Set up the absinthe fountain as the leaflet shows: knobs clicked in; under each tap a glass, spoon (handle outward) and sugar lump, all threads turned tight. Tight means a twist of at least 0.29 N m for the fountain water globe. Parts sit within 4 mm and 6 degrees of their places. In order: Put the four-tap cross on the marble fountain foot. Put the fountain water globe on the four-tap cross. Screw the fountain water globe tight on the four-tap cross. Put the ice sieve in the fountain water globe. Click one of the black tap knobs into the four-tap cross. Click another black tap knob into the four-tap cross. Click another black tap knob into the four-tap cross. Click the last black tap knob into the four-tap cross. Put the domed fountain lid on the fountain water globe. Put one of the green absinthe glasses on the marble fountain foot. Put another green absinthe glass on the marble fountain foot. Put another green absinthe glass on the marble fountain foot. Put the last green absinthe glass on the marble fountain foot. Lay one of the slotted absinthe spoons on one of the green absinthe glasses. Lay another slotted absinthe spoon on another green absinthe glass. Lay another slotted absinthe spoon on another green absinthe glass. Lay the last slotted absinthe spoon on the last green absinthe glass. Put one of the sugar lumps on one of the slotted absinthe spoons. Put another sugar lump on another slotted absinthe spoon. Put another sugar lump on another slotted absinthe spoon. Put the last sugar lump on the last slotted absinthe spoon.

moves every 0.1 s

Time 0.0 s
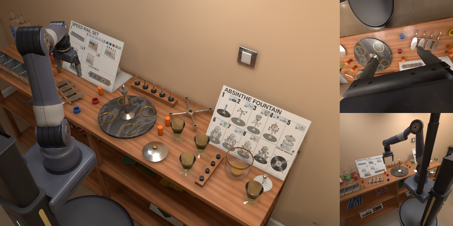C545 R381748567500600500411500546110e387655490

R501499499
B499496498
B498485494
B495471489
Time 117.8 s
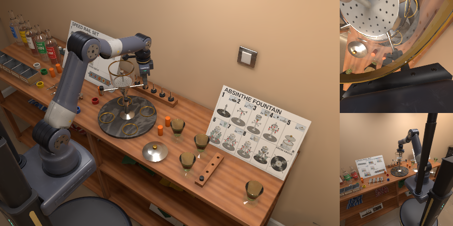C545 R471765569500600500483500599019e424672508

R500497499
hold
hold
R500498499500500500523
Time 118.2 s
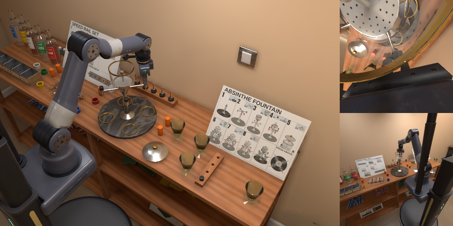C545 R471765569500600500483500599019e424672508

R500499499
hold
hold
R499500499
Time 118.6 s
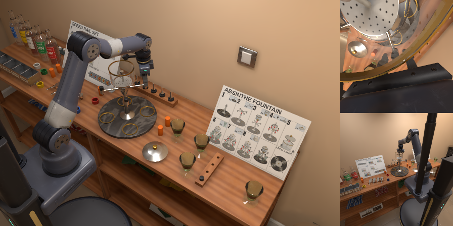C545 R471765569500600500483500599042e424672508

hold
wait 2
R500491499
R501481498
R503477494500501501500
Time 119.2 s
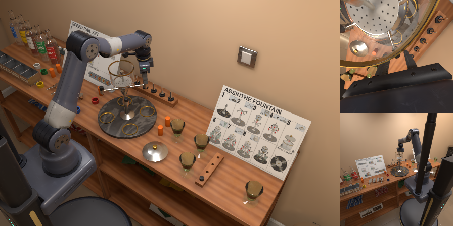C545 R471760569500600500483500599042e423671507

R508478488500502501500
R515484477500504502500
R522492467500506503500
R529501457500507503500
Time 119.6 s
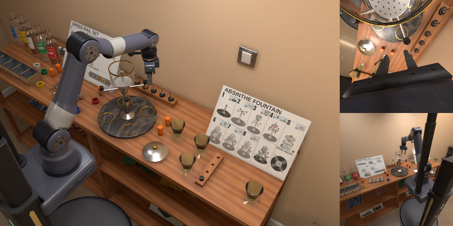C545 R479755558496600500491499600042e425669501

R533507451499507504500
R535509448499507504500
R536511448500507504500
R536511448500507503500
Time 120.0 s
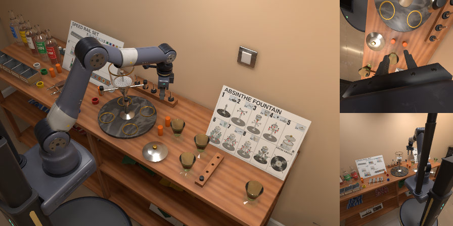C545 R494759536490599501501499600042e433669493

R537511447500508503500
R536510447500508503500
R535510448500507503500
R534513449500507503500
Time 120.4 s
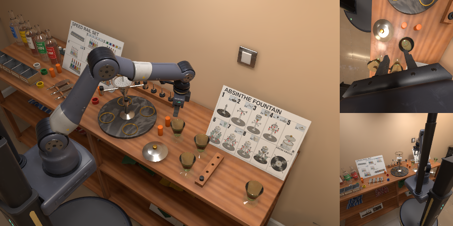C545 R511764513485599503513499599042e444674485

R533517448500507503500
R530522450500507503500
R527527451500506503500
R523533452500506503500
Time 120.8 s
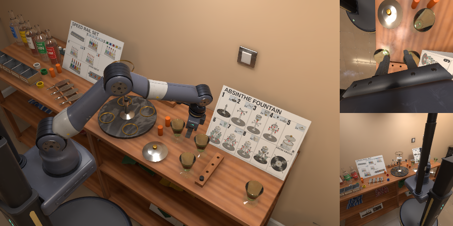C545 R524775491480598505523500597042e457684475

R521536454500506502500
R520538454500505502500
R520537454501505502500
R517533459501505502500
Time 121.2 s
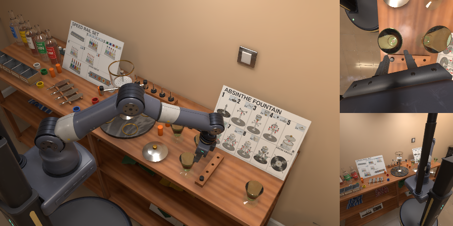C545 R533791471477597508531499595042e468699465

R514528466500504501500
R511520476500502500500
R507513484500502500500
R502505493
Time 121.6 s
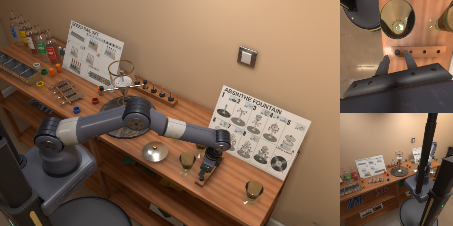C545 R538800462476597509535500594042e474710459

hold
R499499500
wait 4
R499499501
hold
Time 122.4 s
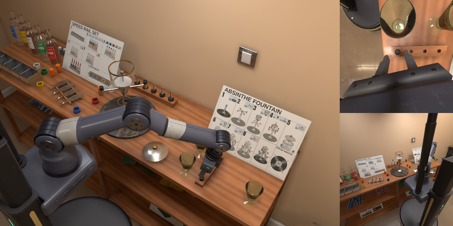C545 R538800462476597509535500594042e474711459

R498499501
hold
hold
R500507500
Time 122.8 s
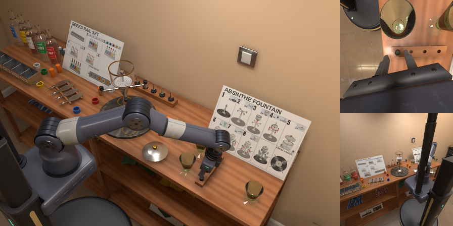C545 R538800462476597509535500594042e473710459

R500516500
R499521501
R499522501
R499520500
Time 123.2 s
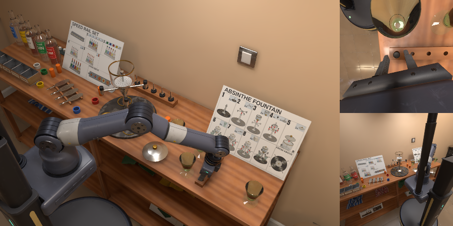C545 R538809462476597509535500594042e475716459

R500516500
R500511500
R499507500
hold
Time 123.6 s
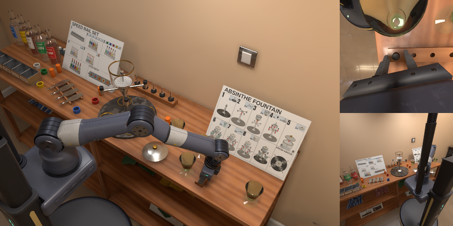C545 R538814462476597509535500594042e476719459

hold
R499499500500500500460
R499499500500500500460
R499500500500500500460
hold
R499499500
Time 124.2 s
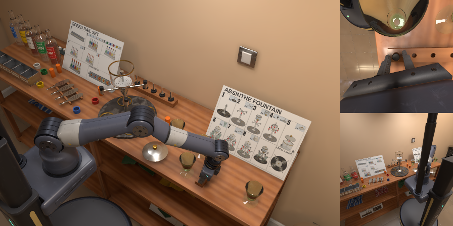C545 R538814462476597509535500594030e476720459

R499499500500500500466
R499499500
hold
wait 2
R499491500
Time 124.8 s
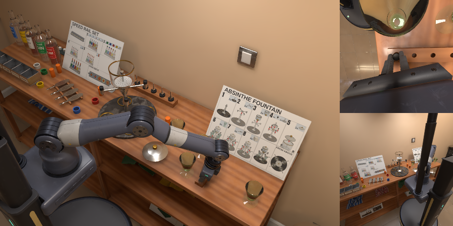C545 R538814462476597509535500594019e476720459

R499482500
R499472502500498500500
R498467506500495500500
R496460512500489500500
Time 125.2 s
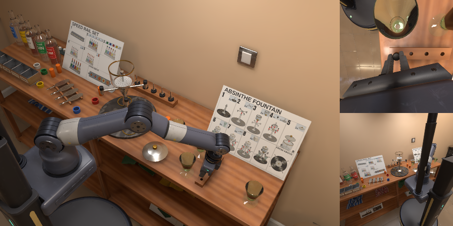C545 R538804463476597508531500595019e474713460

R495454517500484500500
R494449524500479500500
R492446528500474501500
R492446530499472501500
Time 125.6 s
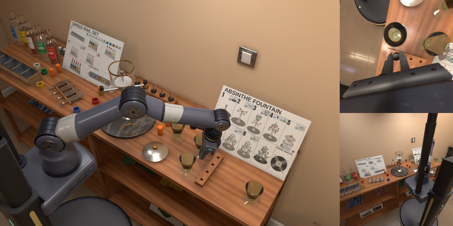C545 R535782473474597501500500600019e470701467

R492445531499472500500
R492445531500472500500
R492447531500472501500
R489454534500473501500
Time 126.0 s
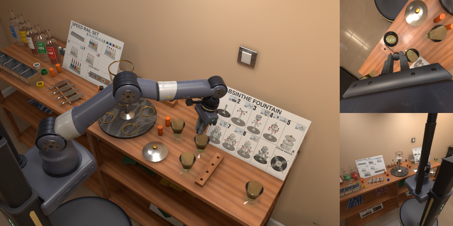C545 R532759486477597489459500591019e464693476

R485461539500473500500
R481471544500474500500
R477481548500475500500
R473490550500476500500
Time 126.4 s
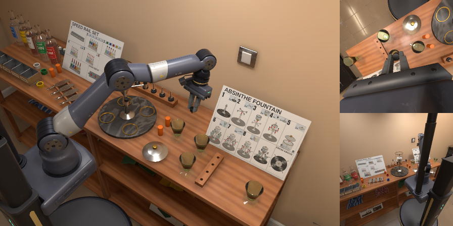C545 R524746505483597481426500568019e456686487

R470494554500475500500
R470496556500476500500
R471497555501477500500
R471497554501476500500
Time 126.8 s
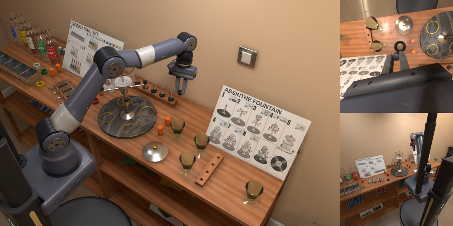C545 R511744530491597476407501536019e446682498

R471497555500476501500
R470496556500476501500
R471497556501476500500
R471496555501477500500
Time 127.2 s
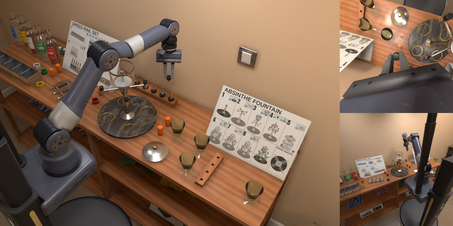C545 R499743555500597474400500500019e438683510

R470497554500477500500
R468499551500477500500
R464500546501479500500
R458503536501482500500
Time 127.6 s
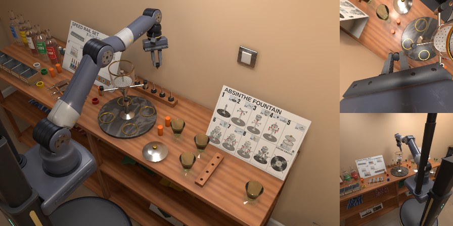C545 R484742577509597475406500466019e431688522

R453507527500484500500
R445510519500487500500
R442512513501489500500
R441513509501490500500
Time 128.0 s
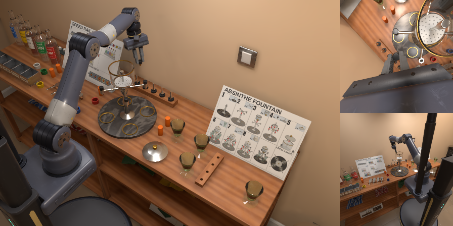C545 R461747587514596478415501447019e417681523

R444514508500491501500
R452514507500492501500
R463512505500494501500
R476511502500496501500
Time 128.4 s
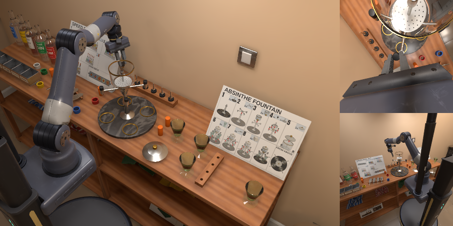C545 R440753590516597480422500437019e407677523

R487509500
R495505499
R499503499
hold
